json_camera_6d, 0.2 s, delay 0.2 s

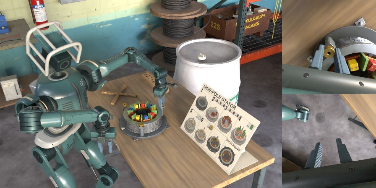R -166 264 1450, 6 84 54, 99 1 -12, 34. L 124 60 1846, 6 85 52, -42 49 -76, 24. Base. Camera 1130, -5 -85 -53
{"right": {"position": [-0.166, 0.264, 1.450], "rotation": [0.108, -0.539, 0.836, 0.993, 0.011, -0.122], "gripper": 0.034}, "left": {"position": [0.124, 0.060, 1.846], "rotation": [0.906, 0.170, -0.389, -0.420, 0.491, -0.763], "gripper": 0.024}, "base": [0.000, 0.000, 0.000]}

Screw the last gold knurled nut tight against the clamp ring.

{"right": {"position": [-0.167, 0.264, 1.450], "rotation": [0.108, -0.539, 0.835, 0.993, 0.011, -0.121], "gripper": 0.034}, "left": {"position": [0.124, 0.059, 1.847], "rotation": [0.167, 0.500, -0.850, -0.984, 0.140, -0.111], "gripper": 0.000}, "base": [0.000, 0.000, 0.000]}
